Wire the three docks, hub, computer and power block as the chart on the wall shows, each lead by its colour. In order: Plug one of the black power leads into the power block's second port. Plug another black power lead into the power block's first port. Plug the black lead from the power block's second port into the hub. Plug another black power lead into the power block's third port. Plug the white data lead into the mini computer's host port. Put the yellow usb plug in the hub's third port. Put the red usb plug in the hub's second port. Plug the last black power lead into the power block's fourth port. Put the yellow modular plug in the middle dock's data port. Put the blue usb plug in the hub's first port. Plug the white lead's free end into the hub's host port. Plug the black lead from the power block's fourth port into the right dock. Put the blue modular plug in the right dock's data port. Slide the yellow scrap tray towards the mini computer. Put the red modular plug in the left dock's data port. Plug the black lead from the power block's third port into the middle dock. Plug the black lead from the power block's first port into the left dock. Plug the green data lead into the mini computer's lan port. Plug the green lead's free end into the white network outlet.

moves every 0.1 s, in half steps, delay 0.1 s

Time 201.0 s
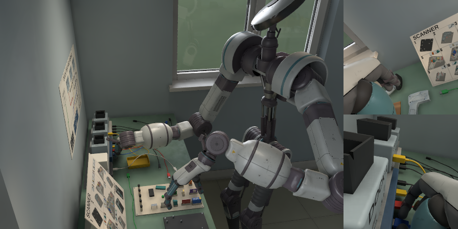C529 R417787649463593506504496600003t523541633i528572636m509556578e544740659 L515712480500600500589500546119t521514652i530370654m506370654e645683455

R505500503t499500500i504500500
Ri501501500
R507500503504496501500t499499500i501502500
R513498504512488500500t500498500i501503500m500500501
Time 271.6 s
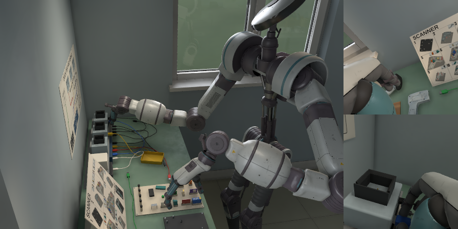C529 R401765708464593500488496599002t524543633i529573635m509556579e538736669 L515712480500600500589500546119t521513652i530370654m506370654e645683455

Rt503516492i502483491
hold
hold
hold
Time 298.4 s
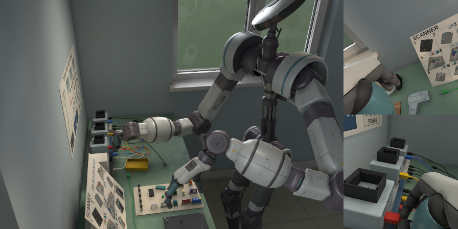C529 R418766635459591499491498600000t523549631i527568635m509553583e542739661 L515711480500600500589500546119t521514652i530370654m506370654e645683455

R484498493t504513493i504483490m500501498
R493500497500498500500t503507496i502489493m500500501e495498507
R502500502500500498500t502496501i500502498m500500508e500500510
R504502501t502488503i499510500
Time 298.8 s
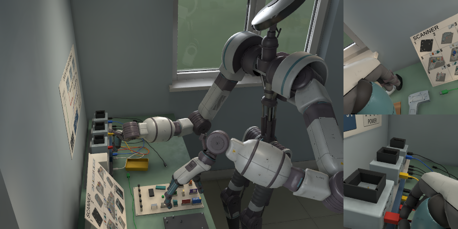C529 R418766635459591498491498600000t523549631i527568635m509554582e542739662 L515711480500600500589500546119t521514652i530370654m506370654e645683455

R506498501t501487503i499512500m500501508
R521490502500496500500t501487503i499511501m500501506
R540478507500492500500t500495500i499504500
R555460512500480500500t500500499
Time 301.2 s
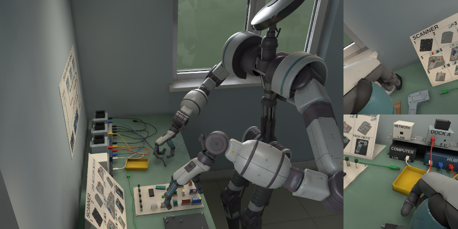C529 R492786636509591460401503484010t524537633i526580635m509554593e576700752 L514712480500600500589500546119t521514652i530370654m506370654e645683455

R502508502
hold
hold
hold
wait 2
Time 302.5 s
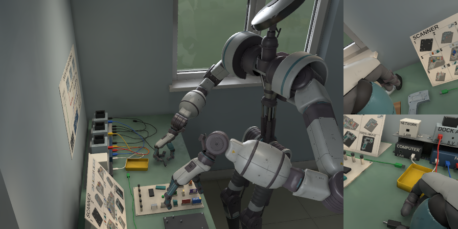C529 R492790635511591460402503479010t524537633i526580635m509554593e572700752 L515712480500600500589500546119t521514652i530370654m506370654e645683455

R501520486
R502516491
R502512498
R500508500
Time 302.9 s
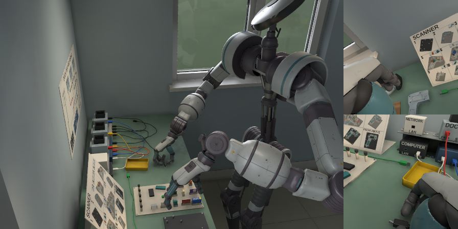C529 R492793632512591460403503477010t524537633i526580635m509554593e571703749 L515712480500600500589500546119t521514652i530370654m506370654e645683455

hold
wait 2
R500502500t500502500i500497500
Rt500504500i501496500
R500504500i501496500
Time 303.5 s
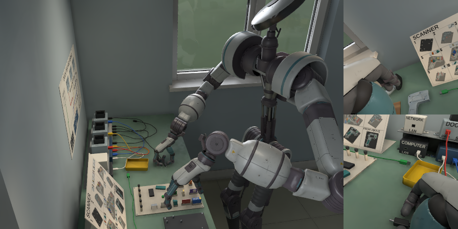C529 R491794632512591460403502477009t524537633i526579635m509554593e572704749 L515712480500600501589500546119t521513652i530370654m506370654e645683455

Rt500503500i501496500
Rt499502500i500496500
Rt499502501i500496501
Rt499503501i500496501
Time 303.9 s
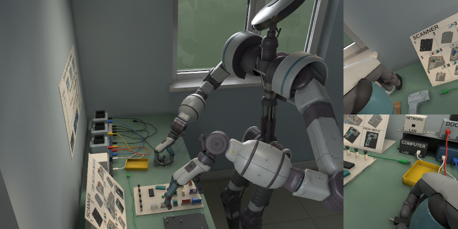C529 R492794632512591460403502477003t525541633i527573635m509554593e572704749 L515712480500600501589500546119t521514652i530370654m506370654e645683455

R498502500t500500501i500499500
R500496500t501505497i501495497m500500498
R500490498t501511494i502489493m500499496
R498478498t501514493i502487493
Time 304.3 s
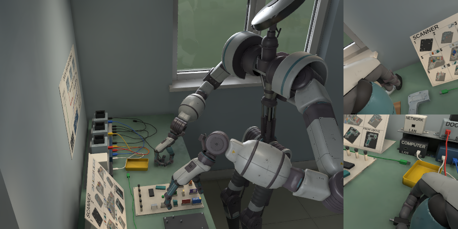C529 R492794632512591460403503477000t525542633i527571635m509554593e572703749 L515712480500600501589500546119t521514652i530370654m506370654e645683455

R498470500t501509496i502491495m500500496
R500466500t501507498i502493497m500500496
R500468500498500500500m500500496
R500480500m500500496e494486509
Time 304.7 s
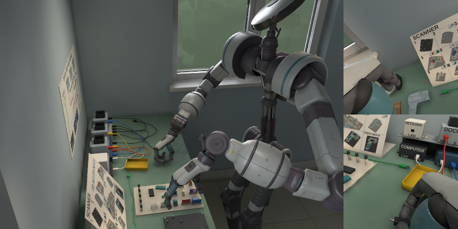C529 R491789631512591460403502477000t524543632i528571635m509554588e571701750 L515712480500600501589500546119t521513652i530370654m506370654e645683455

Rm500500496e495492505
hold
Ri500492496m500500496
R500498500
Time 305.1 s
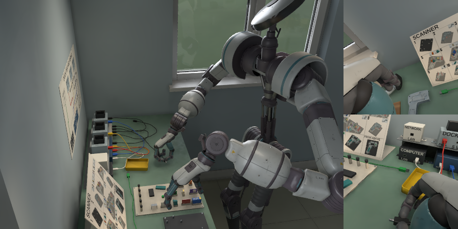C529 R491786631511591460403502477000t525544633i528571635m509554583e570699752 L515712480500600500589500546119t521514652i530370654m506370654e645683455

R495480505502508500500
R488458510502516498500m500502498
R475436519503528495500t501507497
R462426527503536493500t501509496i502490494e514504499
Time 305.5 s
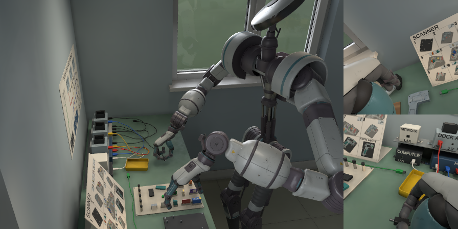C529 R490782632510591460402503482000t524544633i527571635m509554579e572699752 L515712480500600501589500546119t521514652i530370654m506370654e645683455

R448432538502544491500t501511495i502488493e510514490
R434448549502548489500t502512494i503486492e505522485
R425464555502550489500t502514493i503485491e500532476
R421476559502550489500t502516492i503483490e492536469
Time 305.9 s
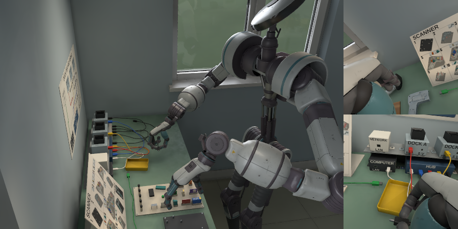C529 R480769640504591458401509511000t524544633i527571635m509556578e575702751 L515712480500600501589500546119t521514652i530370654m506370654e645683455

R419482560502552491500e486538466
R419480560502552491500t502516492
R422484561500550490500i500484490
R417482560498550490500
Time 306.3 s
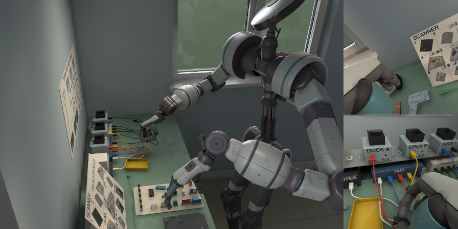C529 R464764652495591459412516545000t525544633i532570635m509556578e572708745 L515712480500600500589500546119t521514652i530370654m506370654e645683455

R419482560498550490500e458530459
R419482560499550492500e451526456
R419482560497550492500e447524455
R419484560497552492500e442524452
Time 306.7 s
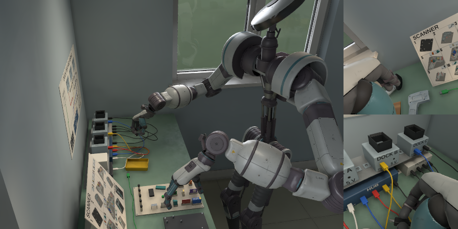C529 R448761664487590459434523571000t523544633i527570636m509556578e565715737 L515712480500600500589500546119t521514652i530370654m506370654e645683455

R419484558495552493500e438520450
R417484556495550493500
R416490554493550495500
R419506547495550495500
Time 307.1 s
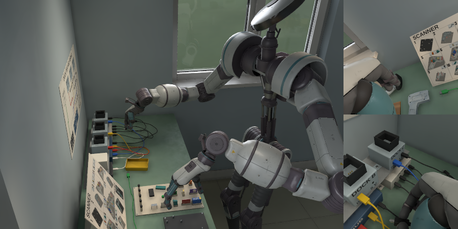C529 R431757676478589460464530588000t523544633i527570636m509556578e554719727 L515712480500600500589500546119t521514652i530370654m506370654e645683455

R430524529495544495500
R441538513495534497500
R459544499498524498500e468510457
R471536497500516500500
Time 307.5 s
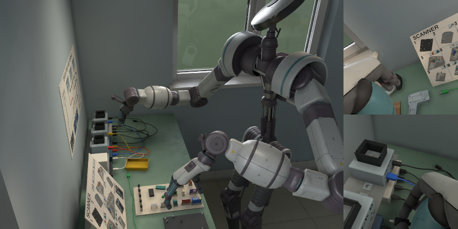C529 R416761683470588463493536593000t523544633i527570636m509556578e542722715 L515712480500600500589500546119t521514652i530370654m506370654e645683455

R485520497500510502500
R496510499t504514493i503485491
Rt504510495i502489493m500500499
Rt503506497i501493495
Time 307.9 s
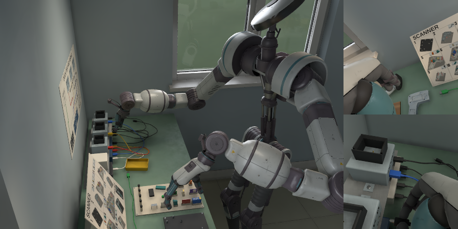C529 R412766683467588465500537593000t523544633i527570636m509556578e539723711 L515712480500600500589500546119t521514652i530370654m506370654e645683455

hold
hold
Rm500500501
R494500499499492506500
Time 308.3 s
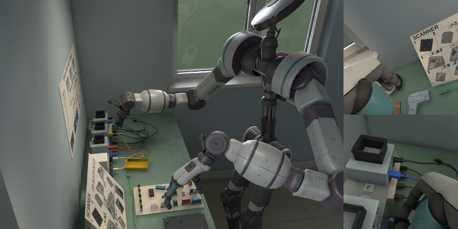C529 R412766683467588466500536593000t525543633i527570635m509556578e540723711 L515712480500600500589500546119t521514652i530370654m506370654e645683455

R484500499497482515500
R478500500497480517500t501508497i501492496
R480500500498488511500t502510497i502490495
R483500497t502511495i503489493
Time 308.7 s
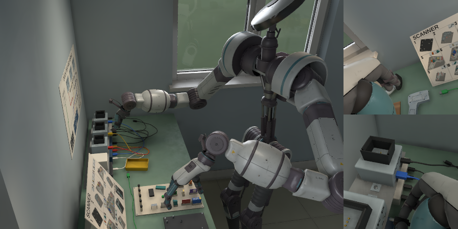C529 R410766683464585462489537592000t525543633i527570635m509556578e542723713 L515712480500600501589500546119t521514652i530370654m506370654e645683455

R487500496i502489494
R489500498t501506498i501492496m500500499
R491500498t501506498
R493500497
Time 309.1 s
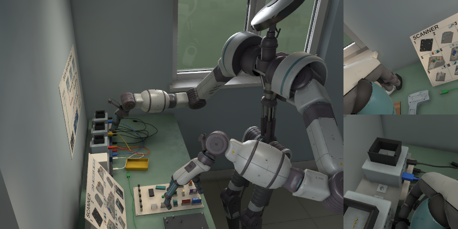C529 R407766682464584461487537592000t525543633i527571635m509556578e540723712 L515712480500600501589500546119t521513652i530370654m506370654e645683455

Rt502508497i502491495m500500501
Rt502510496i502489494
Rt502512495i502487493
R496498499t502514494i503486492
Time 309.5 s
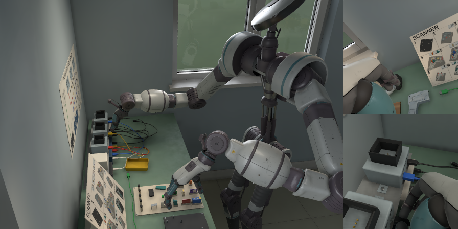C529 R406766682463584460487537592000t525543633i528570635m509556578e540723712 L515712480500600500589500546119t521514652i530370654m506370654e645683455

R493500497t502516492i503484490
R489498496
R484498493i498483489
R482498491t503514493i498483489
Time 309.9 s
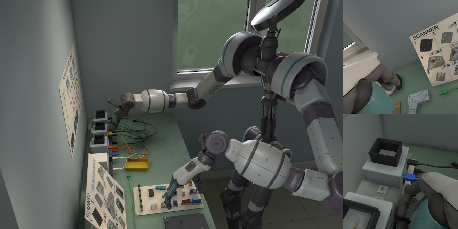C529 R406766683463584461487537592000t524545632i533570635m509556579e540723712 L515712480500600500589500546119t521514652i530370654m506370654e645683455

R482500491
hold
hold
Rt506515493i502483490
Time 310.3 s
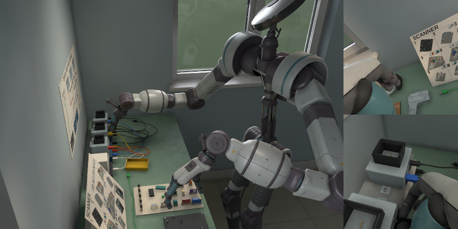C529 R404766682463584461487537592000t522544632i528571635m509556579e538722711 L515712480500600500589500546119t521514652i530370654m506370654e645683455

hold
R495500495t503508497i500491495
R500500498t499499500i497500500
R502500500i498500500
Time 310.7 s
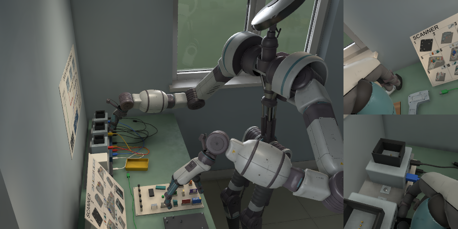C529 R404766682463584460487537592000t523545632i530571635m509556579e538722711 L515712480500600500589500546119t521514652i530370654m506370654e645683455

Rt500499500i500501500
R506500501t500499500
R515498503500502500500t500499500i500501500
R523500504500506500500t500497500i500502500e514502512
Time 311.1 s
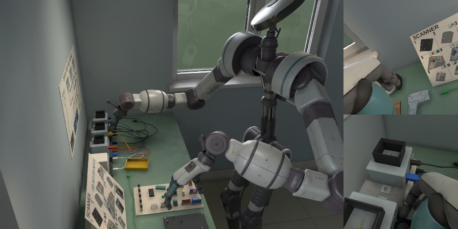C529 R405766682463584460487537592001t522543632i528573636m509556579e539723711 L515712480500600501589500546119t521514652i530370654m506370654e645683455

R525502504500506500500
R519502503m500500501
Rt501500500i499501499m500499506
Ri499501500m500498509
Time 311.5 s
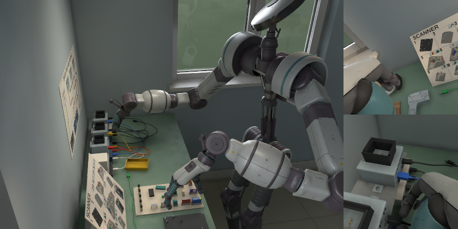C529 R409766683462584462490537592005t522540632i528575636m509556579e542723713 L515712480500600501589500546119t521514652i530370654m506370654e645683455

Rt502501501i499501500m500498509
Rm500500507
R500500500500502500500t501503501i500497500m500501506
Rt500505500i500495500
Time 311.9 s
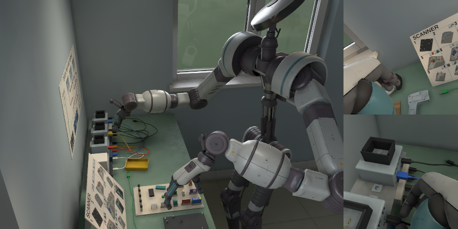C529 R409766683462584462490537592004t524541633i527576635m509554589e543723713 L515712480500600501589500546119t521514652i530370654m506370654e645683455

R500502498i500495500
Rt500504500i501495500
Rt501502498i501497498m500500499
R496500499t502508495i502491495m500500496
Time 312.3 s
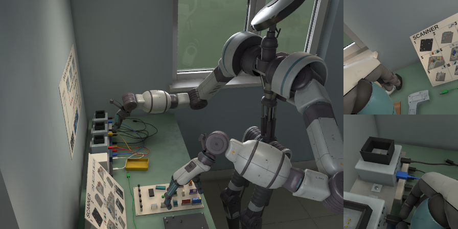C529 R410766683462584462491537592000t524544634i527571636m509555593e543724713 L515712480500600501589500546119t521513652i530370654m506370654e645683455

R491500498t503514492i503486491
R489498496t503516491i503485491m500500496
R485496495t503517492i502484491m500500496
R482498493m500500496
